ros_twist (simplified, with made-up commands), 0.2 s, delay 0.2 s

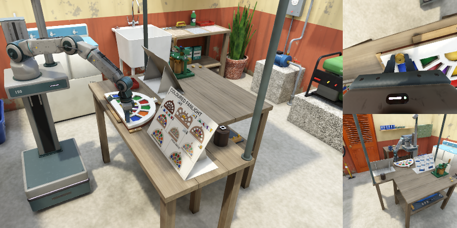R 573 450 50, 0 0 -100, -99 17 0, 25. Base. Camera 1780 46 870, -73 43 -53, 49 87 3

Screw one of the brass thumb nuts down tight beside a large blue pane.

twist: {linear: {x: 0.006, y: -0.003, z: 0.003}, angular: {x: 0.00, y: 0.01, z: 2.13}}
gripper: {position: 0.040}
cmd_vel: {linear: {x: 0.000, y: 0.000}, angular: {z: 0.00}}
